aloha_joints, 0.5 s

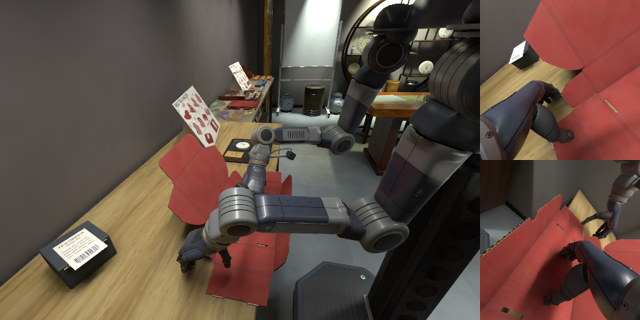R joints 3 19 -30 81 41 -75 -68, 429 28 815, 11 1 -99, -1 100 1, 92, tips 16 -8 124, 21 100 125, 4 98 125, -13 100 122, -27 99 105. L joints -3 16 24 88 11 -77 -24, 504 264 836, -10 -10 -99, -99 7 10, 75, tips 15 -2 124, 21 -92 126, 4 -92 125, -12 -92 122, -27 -93 108. Torso joints 635. Base. Camera 334 584 1317, 21 -84 -49, -97 -22 -4
[-0.048, 0.287, 0.416, 1.536, 0.200, -1.338, -0.416, 0.78, 0.015, -0.002, 0.124, 0.021, -0.092, 0.126, 0.004, -0.092, 0.125, -0.012, -0.092, 0.122, -0.027, -0.093, 0.108, 0.050, 0.326, -0.520, 1.406, 0.716, -1.314, -1.195, 0.95, 0.016, -0.008, 0.124, 0.021, 0.100, 0.125, 0.004, 0.098, 0.125, -0.013, 0.100, 0.122, -0.027, 0.099, 0.105, 0.635, 0.000, 0.000, 0.000]

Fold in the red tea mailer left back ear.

[-0.105, 0.182, 0.383, 1.637, 0.215, -1.324, -0.385, 0.83, 0.015, 0.000, 0.125, 0.021, -0.094, 0.126, 0.004, -0.094, 0.125, -0.012, -0.094, 0.122, -0.027, -0.095, 0.107, 0.049, 0.322, -0.522, 1.375, 0.714, -1.298, -1.213, 0.92, 0.015, -0.004, 0.124, 0.021, 0.099, 0.125, 0.004, 0.099, 0.125, -0.013, 0.101, 0.122, -0.027, 0.099, 0.104, 0.635, 0.000, 0.000, 0.000]
